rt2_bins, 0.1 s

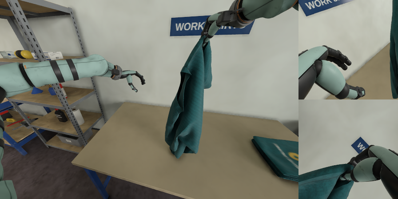R 560 9 701, 49 29 -82, 71 41 57, 0, tips 13 36 106, 19 43 106, 3 39 105. L 520 261 511, 19 -49 -85, -93 19 -31, 51, tips 13 -7 104, 18 -71 105, 3 -71 106. Base. Head 22 28. Camera 96 36 706, 80 33 -50, 37 -93 -1

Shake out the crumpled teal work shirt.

0 128 128 128 128 128 128 255 128 128 128 128 128 128 128 128 128 128 128 128 128 128 128 92 128 128 128 128 128 128 128 128 128 128 128 128 128 128
